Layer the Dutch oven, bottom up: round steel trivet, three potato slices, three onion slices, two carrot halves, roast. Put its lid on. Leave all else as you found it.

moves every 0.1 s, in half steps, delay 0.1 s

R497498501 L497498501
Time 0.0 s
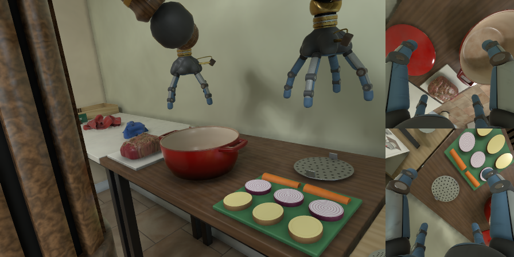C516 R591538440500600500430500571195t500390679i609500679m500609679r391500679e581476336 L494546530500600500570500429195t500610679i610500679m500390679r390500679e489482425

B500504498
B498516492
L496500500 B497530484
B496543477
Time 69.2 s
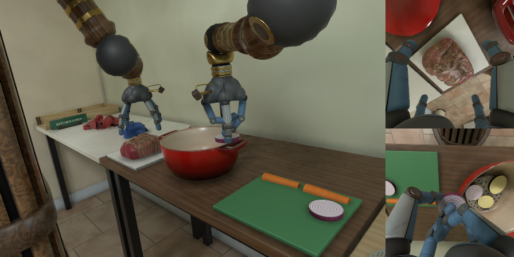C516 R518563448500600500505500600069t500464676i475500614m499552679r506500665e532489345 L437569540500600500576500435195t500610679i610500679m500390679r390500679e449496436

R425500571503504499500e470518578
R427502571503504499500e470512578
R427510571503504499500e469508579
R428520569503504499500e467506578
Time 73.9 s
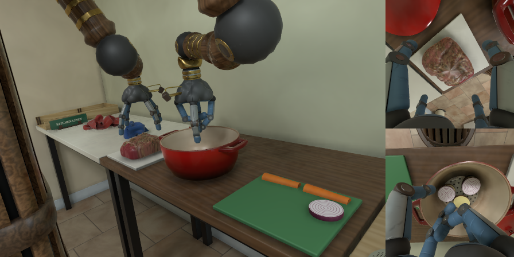C516 R501564465500600502509498600089t500441679i475500614m500549679r506500665e524494362 L437569540500600500576500435195t500610679i610500679m500390679r390500679e449496437

R572498422497496501500e531480425
R572502422497496501500e530478427
R574502423498496499500
R571506424498496499500
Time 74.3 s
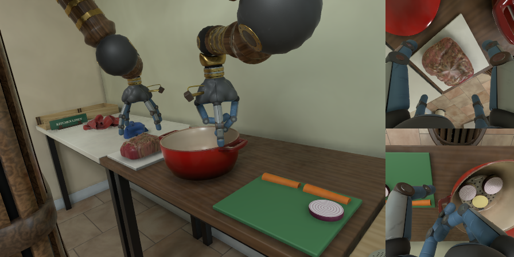C516 R517564448500600501506499600089t500441679i475500614m500549679r506500665e530490344 L437569540500600500576500435195t500610679i610500679m500390679r390500679e449495437

R571510424
R569514425497496501500
R569516425
R569522427500496500500
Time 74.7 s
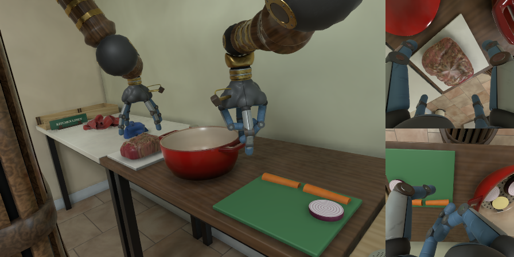C516 R534566431500600501503499600089t500441679i475500614m500549679r506500665e534484327 L437569540500600500576500435195t500610679i610500679m500390679r390500679e449496437

R568528429500496500500
R565532430
R564536431498496499500
R562540432
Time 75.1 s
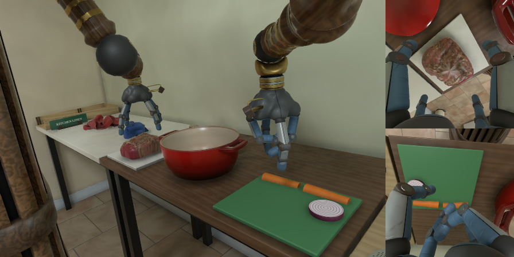C516 R549572415500600501501499600089t500441679i475500614m500549679r506500665e536478314 L437569540500600500576500435195t500610679i610500679m500390679r390500679e449496437

R562542432500496500500
R559542437
R554538441500498500500
R541528455
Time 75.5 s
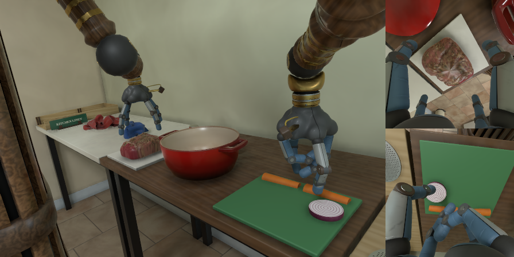C516 R564582400500600500497500600089t500441679i475500614m500549679r506500665e535474307 L437569540500600500576500435195t500610679i610500679m500390679r390500679e449496437

R525518470499498497500
R511508486499498497500
hold
hold
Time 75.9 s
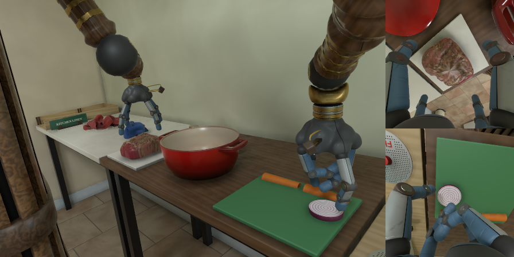C516 R571587393500600500496500600089t500441679i475500614m500549679r506500665e535473304 L437569540500600500576500435195t500610679i610500679m500390679r390500679e449496437

hold
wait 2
R496498502
hold
R496498502
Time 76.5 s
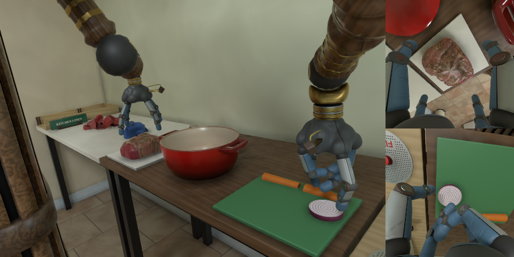C516 R571587393500600500496500600089t500441679i475500614m500549679r506500665e535473305 L437569540500600500576500435195t500610679i610500679m500390679r390500679e449496437

hold
hold
hold
R497512501
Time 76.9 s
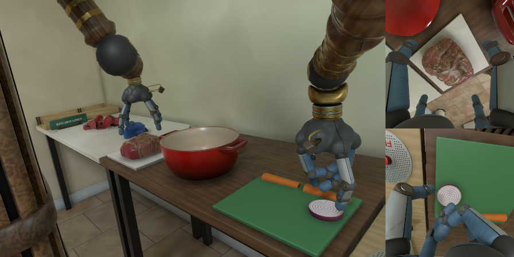C516 R571587393500600500496500600089t500441679i475500614m500549679r506500665e535473305 L437569540500600500576500435195t500610679i610500679m500390679r390500679e449496437

R497526501
R496532500e501510517
R496532500
R497526501
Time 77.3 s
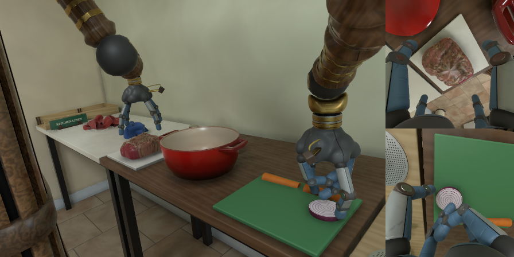C516 R570593393500600500496500600089t500441679i475500614m500549679r506500665e535475307 L437569540500600500576500435195t500610679i610500679m500390679r390500679e449496437

R497518501
R497508501
hold
hold
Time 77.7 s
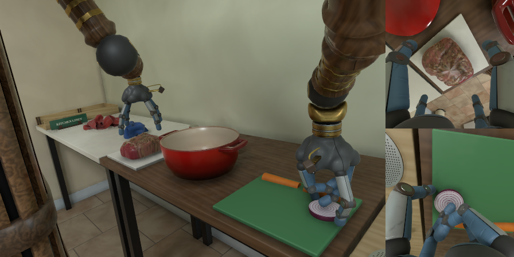C516 R571597393500600500496500600089t500441679i475500614m500549679r506500665e534477309 L437569540500600500576500435195t500610679i610500679m500390679r390500679e449496437

Rt500512500
Rt500511501
Rt500511501
Rt500511500
Rt500509499
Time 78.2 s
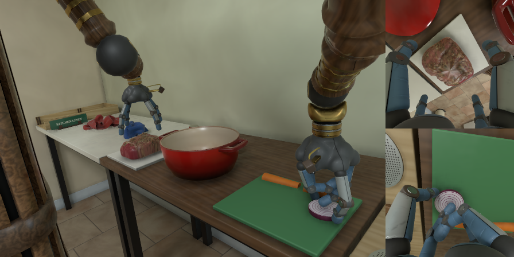C516 R571597393500600500496500600078t500452680i475500614m500549679r506500665e534477309 L437569540500600500576500435195t500610679i610500679m500390679r390500679e449496437

Rt500508499
Rt500508498m499500500
Rt500510496m499499499
Rt500511495m499497499
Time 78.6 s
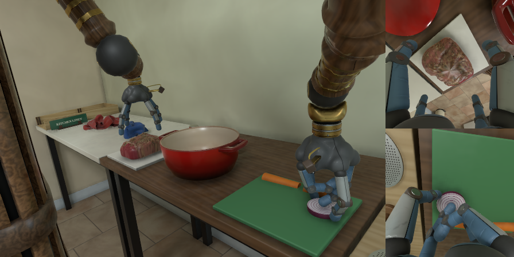C516 R571597393500600500496500600072t500460679i475500614m500552679r506500665e534477309 L437569540500600500576500435195t500610679i610500679m500390679r390500679e449496437

Rt500509495m499494498
Rm499489498
Rt500503498m500488497
R497498501
